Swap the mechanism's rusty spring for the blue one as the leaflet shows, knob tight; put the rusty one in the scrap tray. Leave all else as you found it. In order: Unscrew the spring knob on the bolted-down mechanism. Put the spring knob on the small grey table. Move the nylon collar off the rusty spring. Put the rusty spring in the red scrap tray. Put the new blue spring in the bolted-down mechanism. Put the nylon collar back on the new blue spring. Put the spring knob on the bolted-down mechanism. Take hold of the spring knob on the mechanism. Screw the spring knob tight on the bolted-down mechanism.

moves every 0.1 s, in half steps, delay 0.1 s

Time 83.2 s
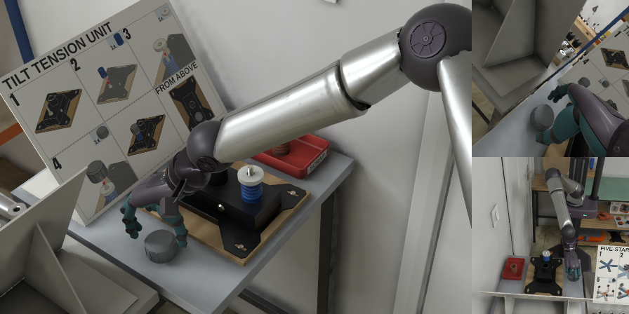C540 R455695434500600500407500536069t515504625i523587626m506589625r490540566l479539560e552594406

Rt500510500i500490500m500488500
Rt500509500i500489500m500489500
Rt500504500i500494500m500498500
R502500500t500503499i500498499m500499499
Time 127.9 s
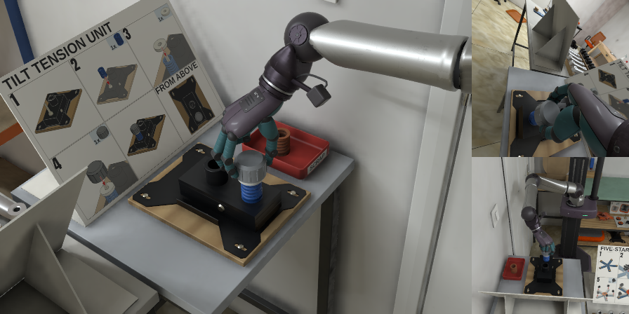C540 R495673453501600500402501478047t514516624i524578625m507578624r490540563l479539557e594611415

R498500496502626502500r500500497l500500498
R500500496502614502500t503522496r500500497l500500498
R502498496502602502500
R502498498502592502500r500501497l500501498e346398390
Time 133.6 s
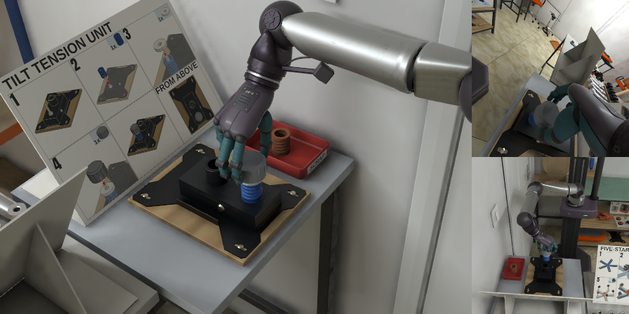C540 R495673453500600500434500425060t515509624i524585626m506584625r490540566l479539560e578621420

hold
Rt500505500i500496500m500495500
R502498498502502500500
R500498498502504500500t500505500i500496500m500495500
R502498498500510500500t500504500i500495500m500495500
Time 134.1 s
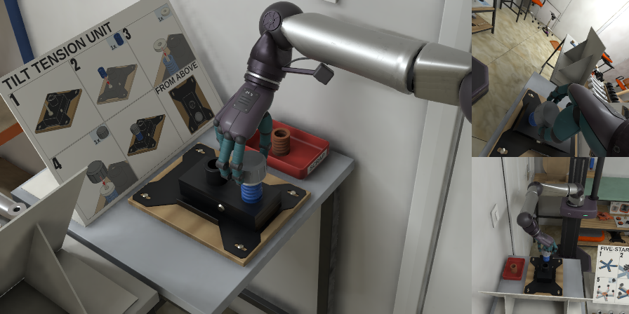C540 R495673453500600500434500425054t515512624i524582626m506581625r490540566l479539560e578621420

R500498496500524500500t500499500i500495500m500495500
R500498496500542500500i500495500m501495500
R502498498500576500500t501500500i500499500m501500500e575468480
R502498500500608500500t502518498i499493499m500494498r500500499l500501498
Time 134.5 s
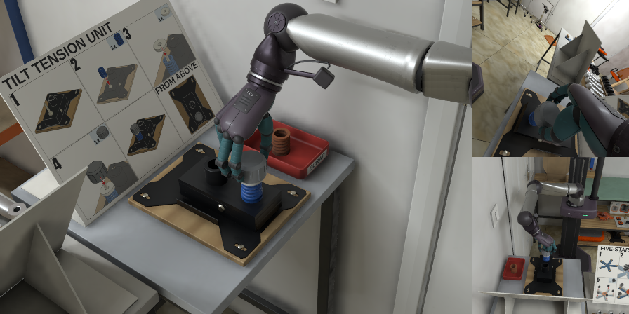C540 R495673453500600500425500434050t514512624i524577626m506576626r490540566l479539560e582619419

R502498500500630502500t503534492i498486497m499487495r500500497l500500497
R500496498502636502500t504544486i498479495m499479493l501500497
R500498498502632502500t504542486r500500497l501500497e495344416
R500498496502626502500t504543485i498477494m499477492r500500497
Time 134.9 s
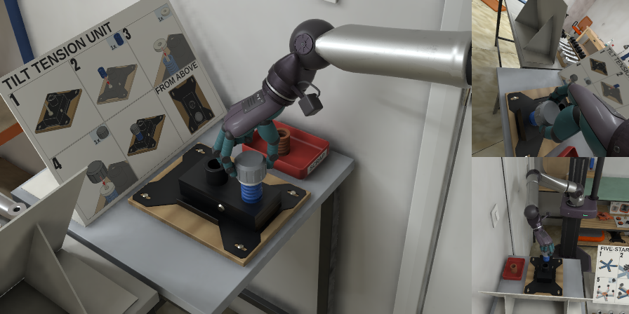C540 R495673453502600500400502498045t515516624i524576625m506576625r490540564l479539557e595604411

R500498496502612502500i497478494l500500498
R500498498502598502500r500500497l500500498
R500498498502590502500
R502498500502586502500r500501497l500501498
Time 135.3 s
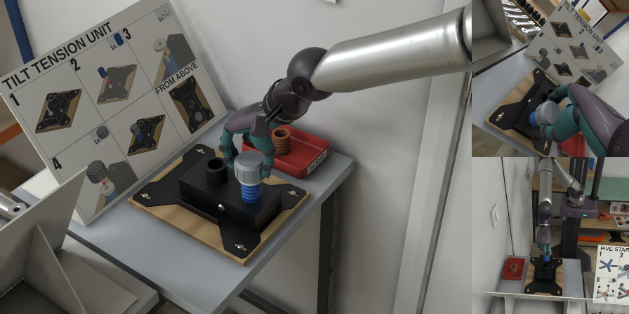C540 R495673453501600499422501563045t513516624i524575625m505576625r490540561l479539555e580576394

R502496500502586502500
R502496500502586500500e373476421
R502496500502592500500t507542485r500501498l500501498
R502496500502608498500
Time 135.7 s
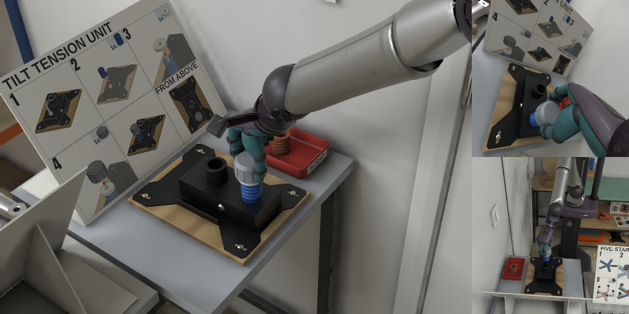C540 R495673453500600499463501593045t513516624i524575625m505576625r490541558l479540553e555566378

R502496500502624498500
R504496498502636498500r499501499l500501499e402542499
R504496498502640498500
R506496498500640498500t513542486r499502499
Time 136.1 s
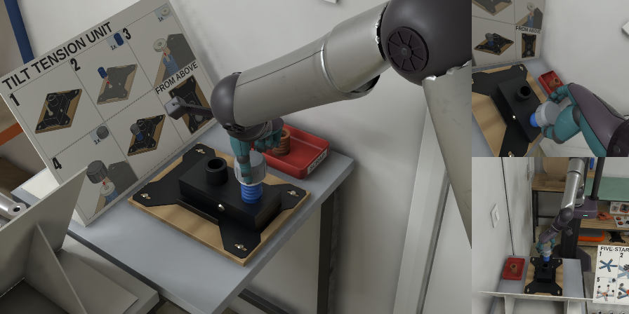C540 R495673453499600499531501595044t509517624i525575625m506577625r490542556l478541551e538570373

R508496494500632498500t517542486
R502498498500482500500t522542486m498475491e510492497
R496498502500436502500t524542485m499478492
R494496500t526543485
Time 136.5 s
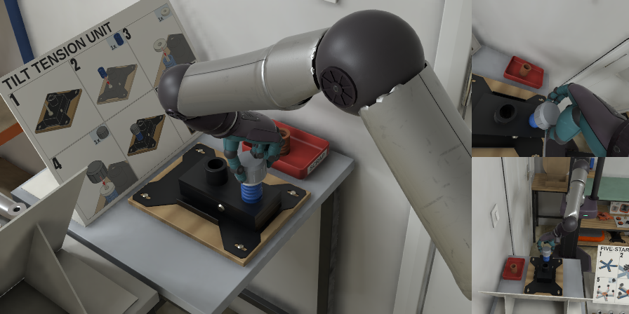C540 R496674453500600501581500559041t501518622i526573625m506574625r490543556l478542551e527578377

Rt519544484i497478494m501482493
Rt514544484m501483494
R488498507502500502500
R488498507502512502500
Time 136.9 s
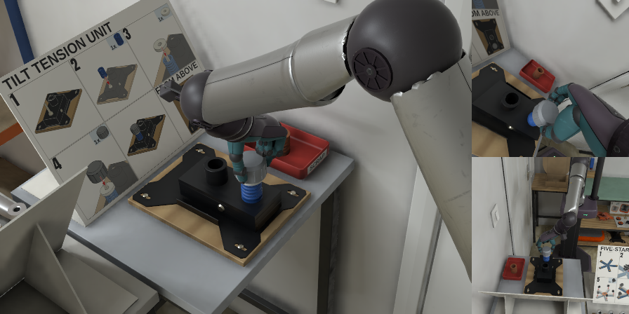C540 R496673453499600500561500580043t513516624i524575625m504572625r490543556l478542551e532573374

R486498509500524502500
R486498509500534502500
R486498509500538502500
R486498507502540502500t509542486i497478495m501481493
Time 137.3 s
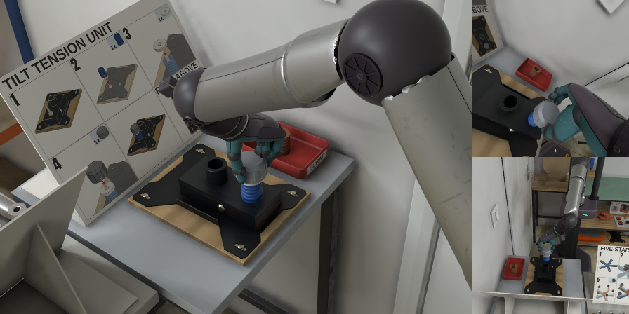C540 R496673453500600500570500572043t509517624i524575625m505573625r490543556l478542551e530575375

R488498507500538502500
R490498505500528502500t516541487m500478492
hold
Rt523540487
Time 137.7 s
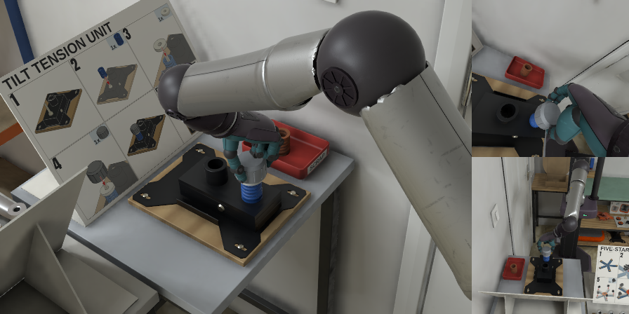C540 R495674454500600501583500555040t499519622i525573625m506575625r490543556l478542551e526580378

hold
Rt525540487m499477491
R492496502498504504500t526541486i496480494
R492496502498512504500
R492496502498524504500t528541486
